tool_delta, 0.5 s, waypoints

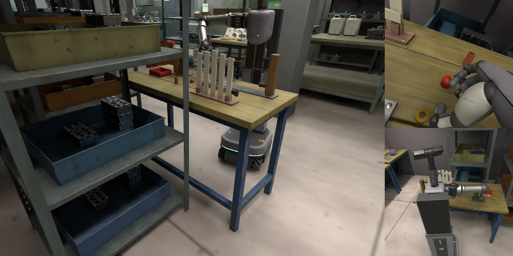R 58 402 1651, 26 87 -41, -85 0 -52, 20, tips 13 17 91, 14 62 91, 6 37 63, -9 34 55. Base. Camera 1273, 0 46 89, 100 -1 0

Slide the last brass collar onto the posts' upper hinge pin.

R478485527499498500501t500500500i500500500m500500500r500500500
